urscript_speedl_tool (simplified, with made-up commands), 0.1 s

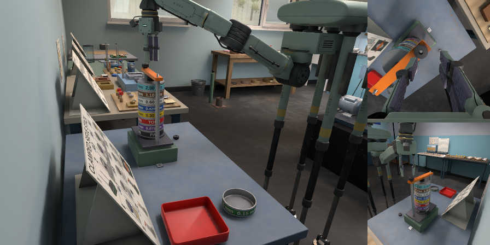R -130 137 1062, 1 100 2, 34 -2 94, 42. Base. Camera 525, 2 37 93, 100 -5 0

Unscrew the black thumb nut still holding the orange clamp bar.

speedl(in_tool([0.039, -0.037, 0.033, -0.04, 0.04, 0.31]), a=5)
rq_move(167)
set_base([0.000, 0.000, 0.00])
